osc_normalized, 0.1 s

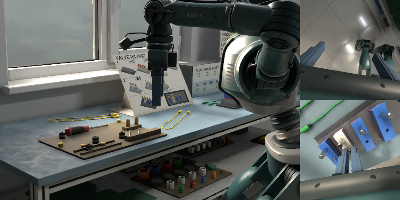R 7 -727 83, 0 0 -100, -85 -52 0, 8. L 348 370 259, 0 0 -100, 0 -100 0, 110. Base. Camera 287 1441 475, 7 -98 -21, -100 -8 1

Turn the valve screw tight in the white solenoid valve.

[0.000, 0.000, 0.000, 0.000, -0.001, -0.335, 1.00, 0.000, 0.000, 0.000, 0.000, 0.000, 0.000, -1.00, 0.000, 0.000, 0.000]
